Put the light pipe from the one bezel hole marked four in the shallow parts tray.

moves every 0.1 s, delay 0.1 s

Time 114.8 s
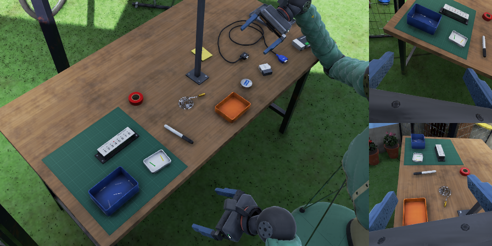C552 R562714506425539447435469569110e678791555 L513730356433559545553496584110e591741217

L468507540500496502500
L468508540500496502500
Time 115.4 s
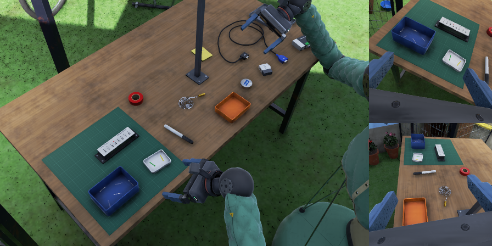C552 R562714507425539447435469569110e678791555 L492737382428557539547498588110e563752246

L467510538501497503460e476516544
L467510537501497503460e478513544
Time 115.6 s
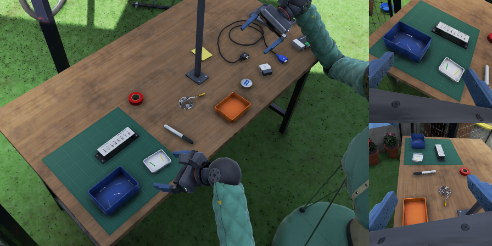C552 R562714507425539447435469569110e678791555 L484739390427556538545498589110e557755255

L466510538501496504460
L466510538501496504460
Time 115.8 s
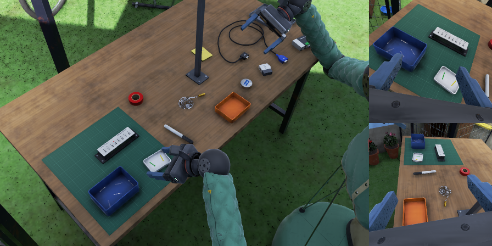C552 R562714507425539447435469569110e678791555 L477742398425555537543498590074e552758264

L466512538501497504460
L466512537501497504470
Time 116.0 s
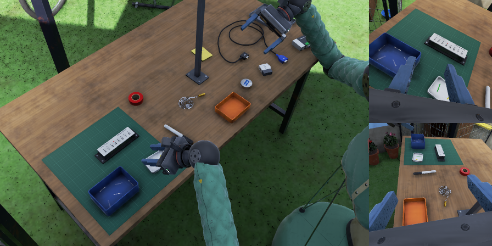C552 R562714507425539447435469569110e678791555 L470744407422552535540499591036e548759273

L466513535502497505500
L465514536502497505500
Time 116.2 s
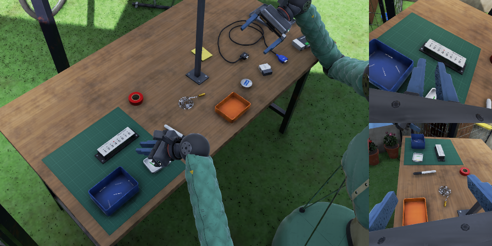C552 R562714507425539447435469569110e678791555 L462747415420550534539500592016e545761281

L466517534502497506500e493514544
L466518534502497507500
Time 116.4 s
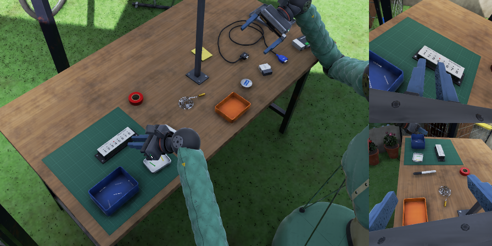C552 R562714507425539447435469569110e678791556 L455751423418547532537500593016e542762290

L466521531503497507500
L467523529503497508500
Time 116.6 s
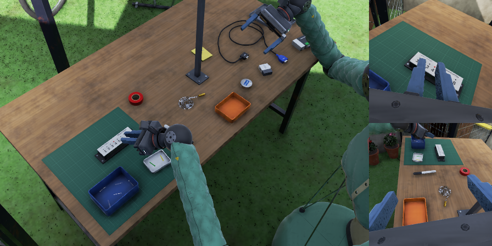C552 R562714507425539447435469569110e678791555 L448755430415543531535500594016e541765299

L472528523503498509500
L477531518503499509500
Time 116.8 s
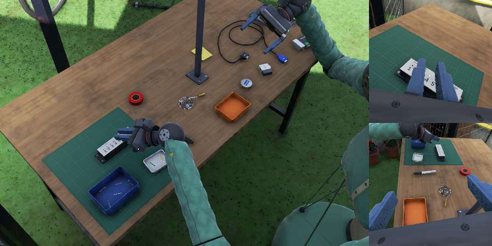C552 R562714507425539447435469569110e678791555 L441760437412537530533500595016e541767307

L485528509502499506500
L493523503502500504500
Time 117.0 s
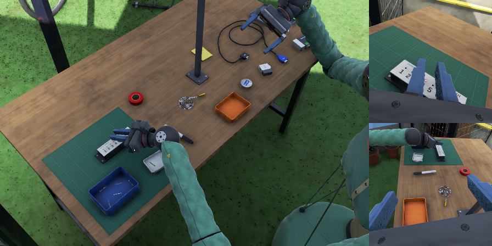C552 R562714507425539447435469569110e678791556 L436767440410532530532500595016e542771312

L497515499501500502500
L499506498
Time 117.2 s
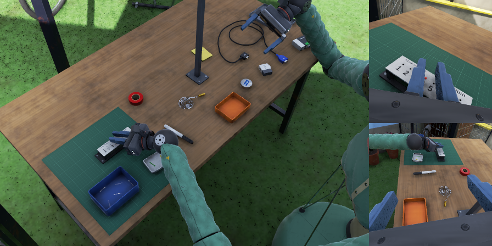C552 R562714507425539447435469569110e678791556 L435772441410530531532500595016e543774314

hold
hold
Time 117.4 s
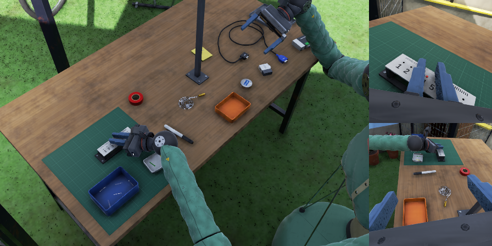C552 R562714507425539447435469569110e678791556 L435773441409529530532500595016e544775314

L501499499
hold
L501498499
L502497498
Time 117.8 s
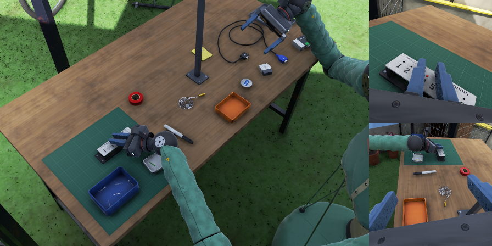C552 R562714507425539447435469569110e678791556 L435773441409529530532500595016e544775314

hold
hold
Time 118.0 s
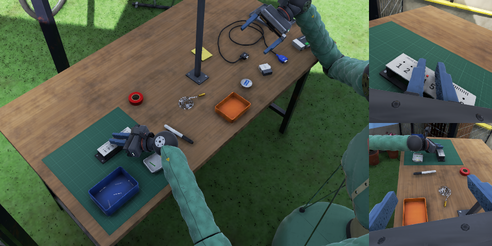C552 R562714507425539447435469569110e678791556 L435773440409529531532500595016e544775314

hold
L501499499500500500496
L501501499
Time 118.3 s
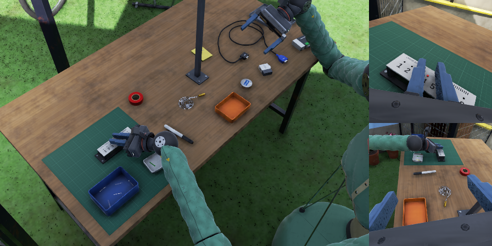C552 R562714506425539447435469569110e678791556 L435773440409529530532500595016e544775313

L501502499
L501502499
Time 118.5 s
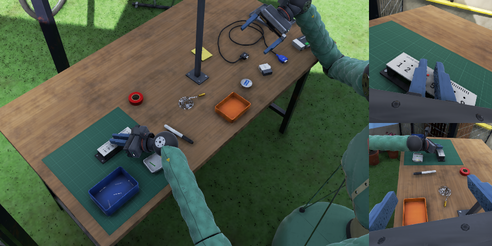C552 R562714507425539447435469569110e678791556 L435773440409530530532500595012e544775313

L501501499
L501500499
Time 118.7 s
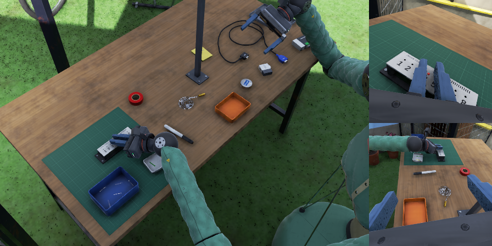C552 R562714507425539447435469569110e678791555 L435774440409530530532500595012e544776313

L501500499
hold
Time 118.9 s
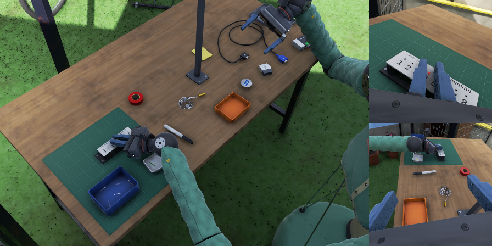C552 R562714507425539447435469569110e678791555 L435774440409529530532500595012e544776313

L501499499
L501499499
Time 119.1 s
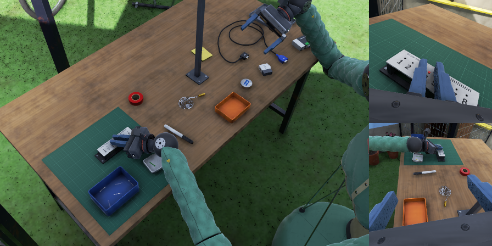C552 R562714507425539447435469569110e678791555 L435775440409530530532500595012e544776313

hold
L501499499
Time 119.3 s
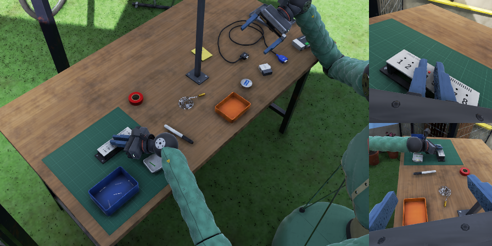C552 R562714507425539447435469569110e678791555 L435775440409529530532500595012e544776313

L501499499
L501500499
hold
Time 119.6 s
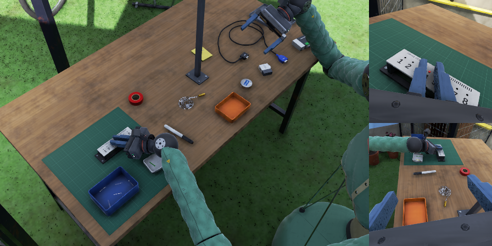C552 R562714507425539447435469569110e678791555 L435775440409530530532500595012e545776313

L501498499
hold
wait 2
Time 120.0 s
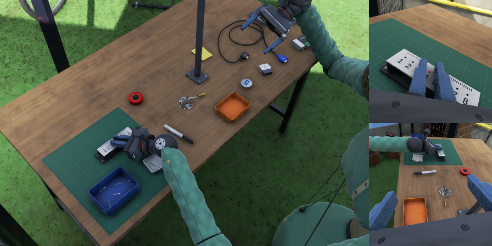C552 R562714507425539447435469569110e678791555 L435775440409529530532500595012e545776313

hold
hold
L501498500500500500496
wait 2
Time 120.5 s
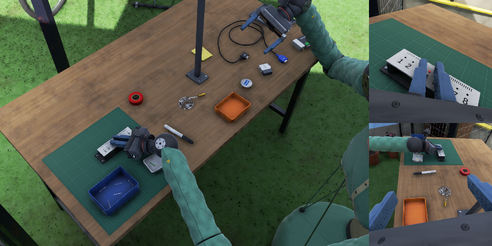C552 R562714506425539447435469569110e678791556 L435775440409530530532500595012e545776313

L501499499500500500497
hold
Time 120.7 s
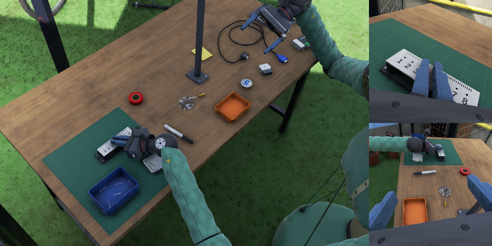C552 R562714507425539447435469569110e678791556 L435775440409530530532500595007e544776313

L500498499500500500497
hold
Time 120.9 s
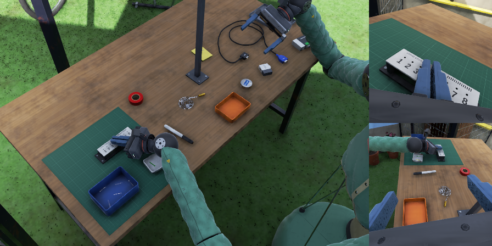C552 R562714507425539447435469569110e678791556 L435775440409530530532500595003e544776313

hold
L501498499501500501504
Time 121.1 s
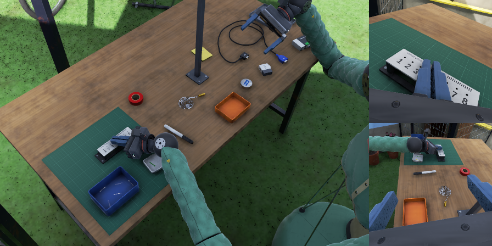C552 R562714507425539447435469569110e678791555 L435775440410530530532500595003e544776313

hold
L501499499500500500500
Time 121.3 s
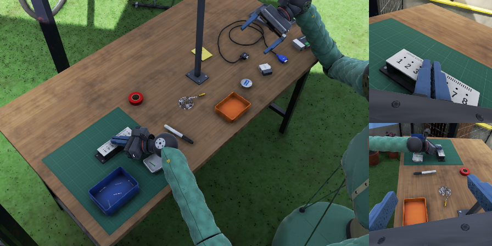C552 R562714507425539447435469569110e678791556 L435775440409529531532500595003e545776313

hold
hold
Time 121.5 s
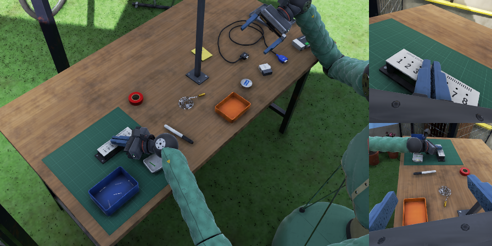C552 R562714506425539447435469569110e678791556 L435775440409529531532500595003e545776313

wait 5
L500498499
hold
L501497499
hold
L501496499
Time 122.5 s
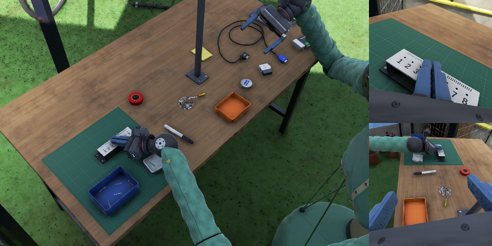C552 R562714507425539447435469569110e678791556 L435775440409529531532500595003e545776313

hold
L501496499
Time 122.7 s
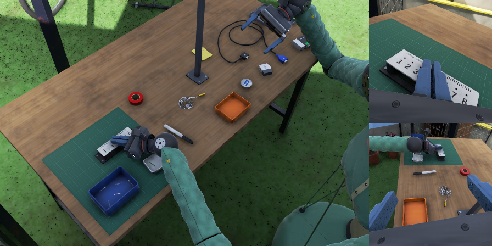C552 R562714507425539447435469569110e678791556 L435775440409529531532500595003e544776313

hold
L501496499
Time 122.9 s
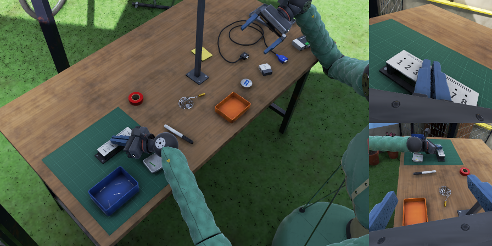C552 R562714506425539447435469569110e678791556 L435774440409529531532500595003e544776313

L501496499
L501496499
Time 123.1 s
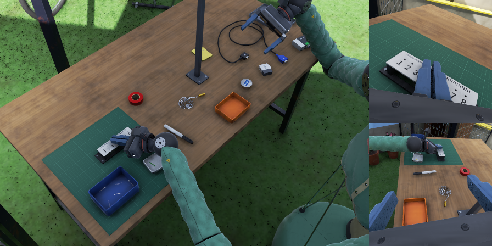C552 R562714506425539447435469569110e678791556 L435774440409529531532500595003e544776313

L500496499
L500495499
